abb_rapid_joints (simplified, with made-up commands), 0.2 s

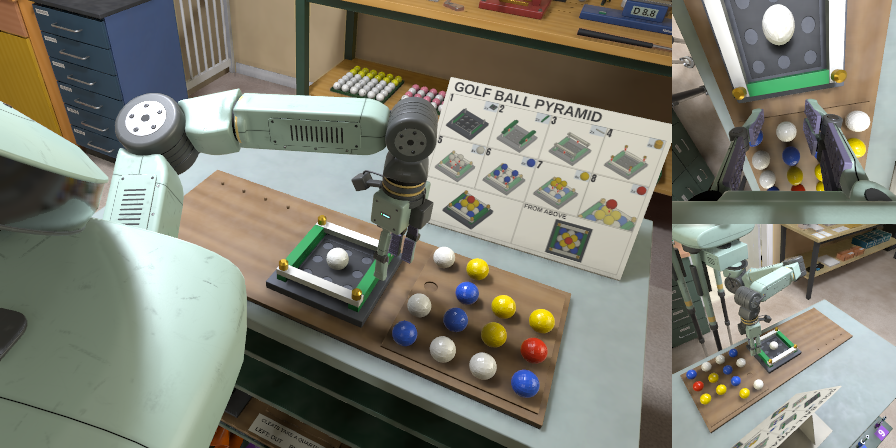R joints -21 115 78 105 63 95 -153, 589 -272 106, 0 1 -100, 91 -42 0, 52. Torso joints 592. Base. Camera -51 -296 703, 75 14 -64, 22 -98 4
MoveAbsJ [-20.7,114.7,78.0,104.5,63.3,94.9,-152.9], v10, fine, tool0;
g_MoveTo 51.5;
Set_torso [592.1];
Set_base [0.0,0.0,0.0];

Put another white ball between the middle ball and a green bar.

MoveAbsJ [-14.5,114.2,79.8,102.7,64.2,93.8,-156.7], v300, fine, tool0;
Set_torso [593.3];
